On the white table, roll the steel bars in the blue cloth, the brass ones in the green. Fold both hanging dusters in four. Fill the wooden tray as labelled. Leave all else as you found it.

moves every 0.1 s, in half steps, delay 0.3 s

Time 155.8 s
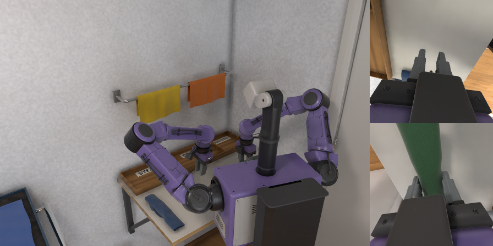C527 R567732578500600500443500582041e627631543 L509719548492599511556514419024e454638490

hold
hold
hold
hold
hold
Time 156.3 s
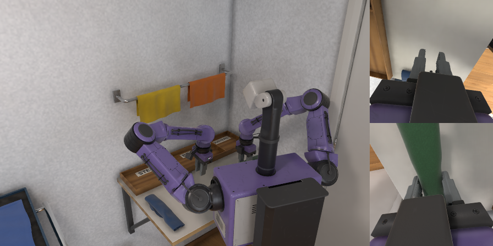C527 R567732579500600500443500582041e627631543 L509719548492599511556514419024e454638490

hold
hold
hold
hold
hold
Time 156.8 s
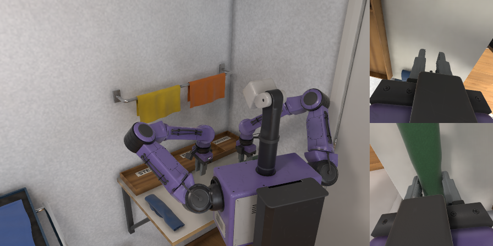C527 R567732579500600500443500582041e627631543 L509719548492599511556514419024e454638490

hold
R506494505500510500500
R513492510500520500500
R518492516500528500500
R519492518500530500500
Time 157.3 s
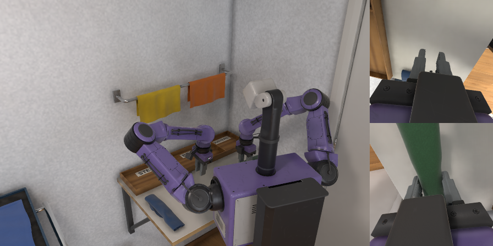C527 R567732579500600500444500583041e627631543 L509719548492599511556514419024e454638490

R521492519500532500500
R521492519500532500500
R522492520500534500500
R522494520502534501500
R524494521502536501500
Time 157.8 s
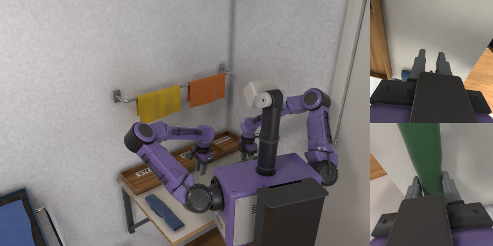C527 R571732582500600500460500592041e627630541 L509719548492599511556514419024e454638490

R524494521501536498500
R526492525501538498500
R526492525500540500500
R527494527500542500500e504500501
R529494525500542500500
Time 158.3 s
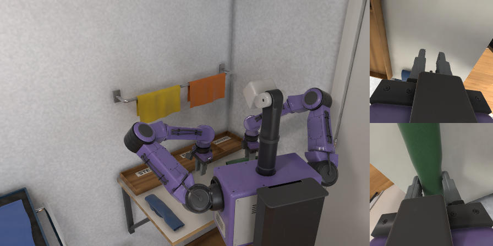C527 R575731586500600500485500599041e627629540 L509719548492599511556514419024e454638490

R530496526500542500500
R531494529500544500500
R532496530500546500500
R534496532501546498500
R534496532501546498500
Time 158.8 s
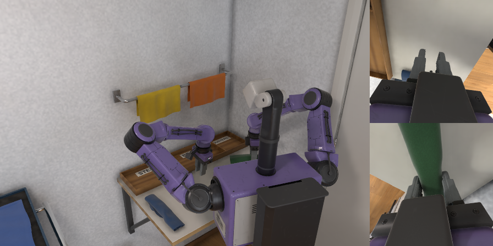C527 R581731592500600500515500599041e628629540 L509719548492599511556514419024e454638490

R534496532501544498500
R531496532500544500500
R531498529500542500500
R529498528502538501500
R526498525502536501500
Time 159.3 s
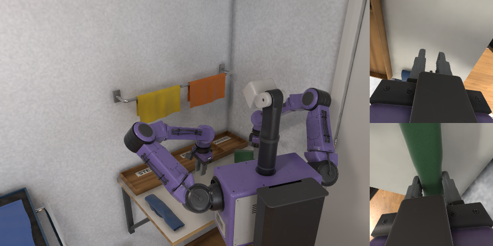C527 R588731599500600500546500589041e626629541 L509719548492599511556514419024e454638490

R526498525502534501500
R524498521500532500500
R524498521500528500500
R521498519500526500500
R521498519500526500500
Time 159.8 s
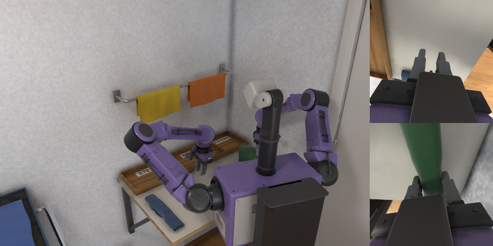C527 R594732605500600500570500572041e625630542 L509719548492599511556514419024e454638490

R519498518501524498500
R511496511501516498500
R506496505
hold
hold
